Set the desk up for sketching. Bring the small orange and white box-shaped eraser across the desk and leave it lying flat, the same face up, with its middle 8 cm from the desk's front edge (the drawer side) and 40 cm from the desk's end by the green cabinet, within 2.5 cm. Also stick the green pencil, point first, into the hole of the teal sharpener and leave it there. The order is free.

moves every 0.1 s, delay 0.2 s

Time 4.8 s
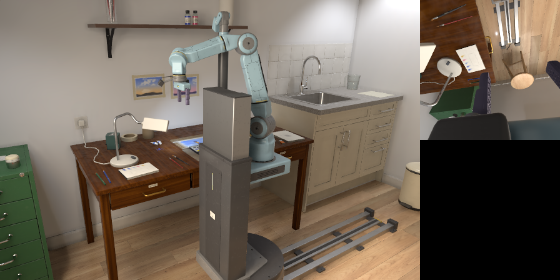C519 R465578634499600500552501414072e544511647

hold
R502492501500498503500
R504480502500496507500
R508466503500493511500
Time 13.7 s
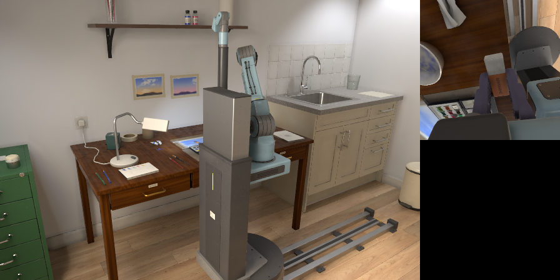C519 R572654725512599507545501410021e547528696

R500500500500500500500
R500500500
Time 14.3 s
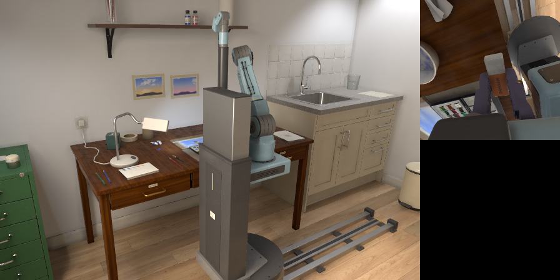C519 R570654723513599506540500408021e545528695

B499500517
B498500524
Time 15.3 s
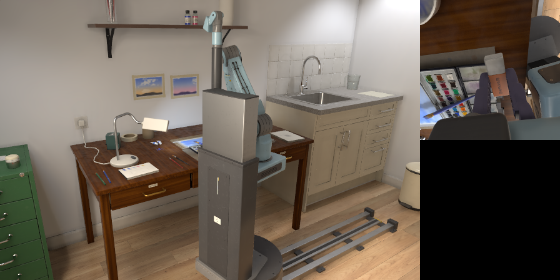C519 R542654722511599509563500422021e525528688

B494502574
B494502578
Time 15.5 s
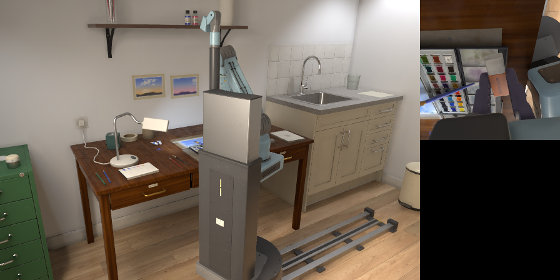C519 R532654720510599510571500429021e518528685

B494503579
B494504582
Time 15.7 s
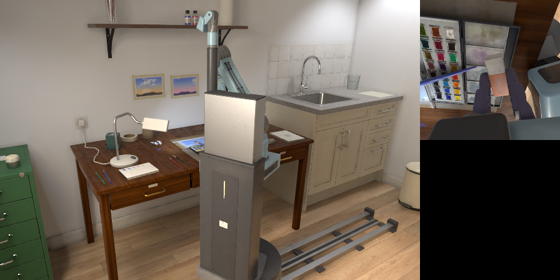C519 R520654716509599511578500438021e511528680

B493504583
B494504583
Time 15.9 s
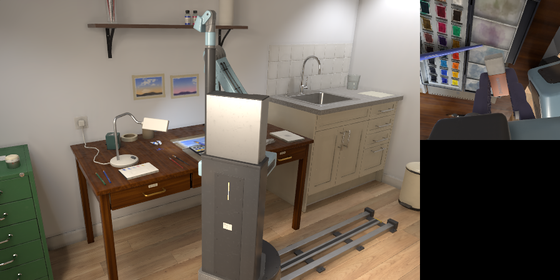C519 R511654713508599512584500445021e507528677

B494505584
B494505583
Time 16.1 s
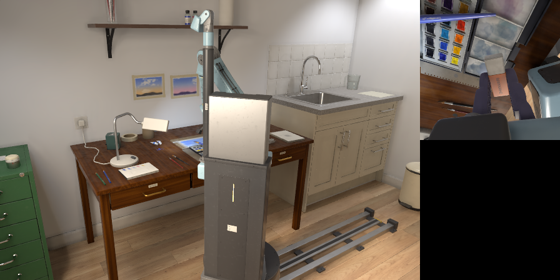C519 R496654704506599513591500460021e496528667

B495505584
B496505582
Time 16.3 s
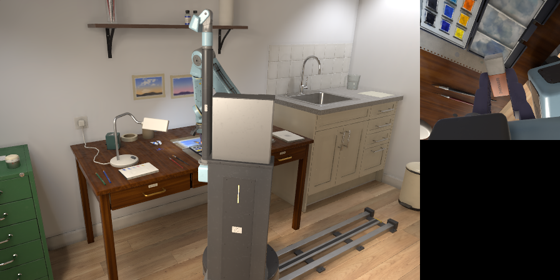C519 R486654696504599513596500471021e490528659

B496505579
B496506576
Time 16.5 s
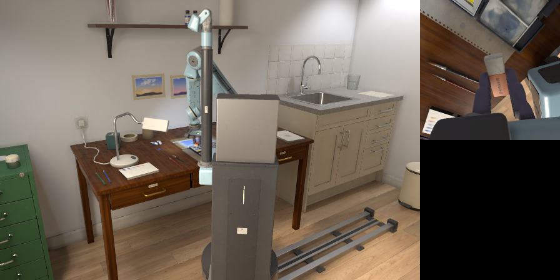C519 R476654688502599514599500483021e486528651

B497506572
B498505569
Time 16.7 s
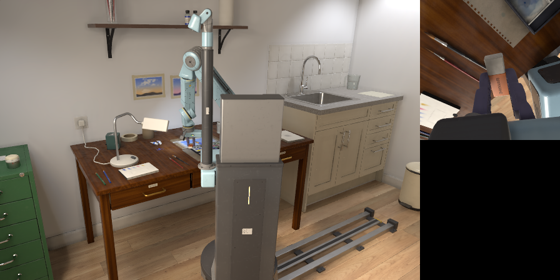C519 R468654678501599514600500495021e482528643

B498504565
B498504559
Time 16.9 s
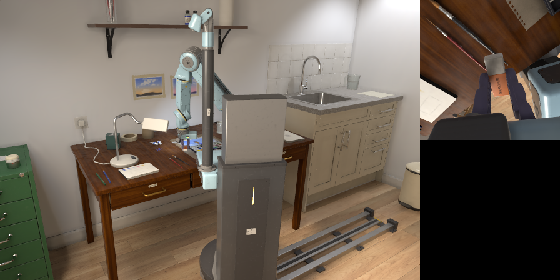C519 R463654672500599514600500503021e480528640

B499504554
B499504547
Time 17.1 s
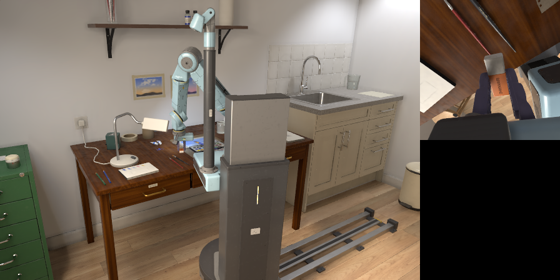C519 R458654663498599514599500513021e478528633

B499503541
B500502535
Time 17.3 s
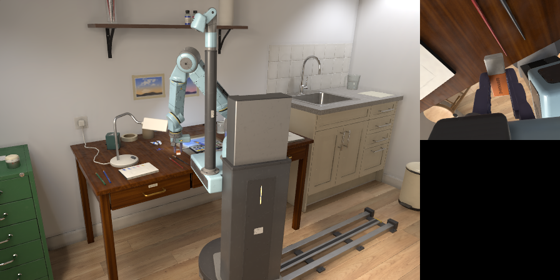C519 R453654654497599514598500522021e476528624

B500502528
B499502522
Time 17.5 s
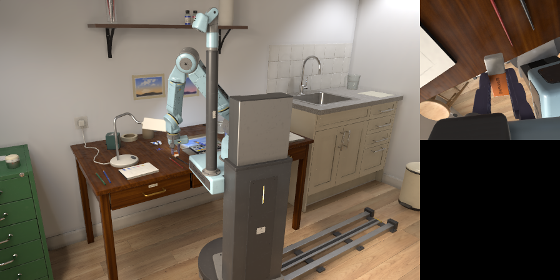C519 R451654649496599513596500527021e476528621

B500501515
B500500508
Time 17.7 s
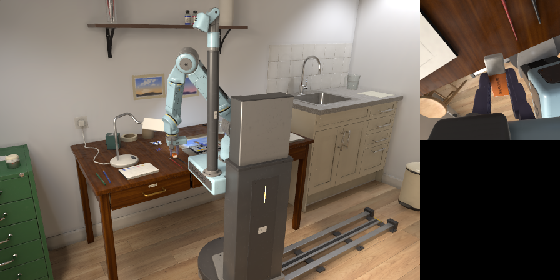C519 R450654646496599513595500531021e476528618

hold
hold
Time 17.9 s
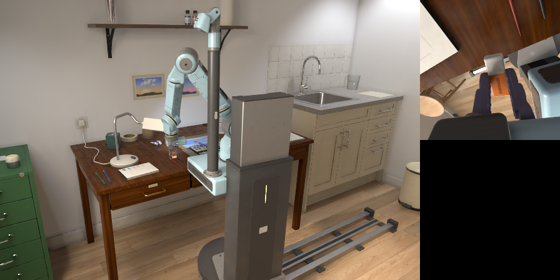C519 R450654645496599513595500532021e476528617

hold
hold
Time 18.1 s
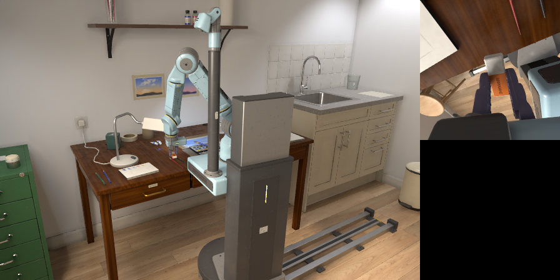C519 R450654644495599513595500532021e476528617

R499501501
R494509507
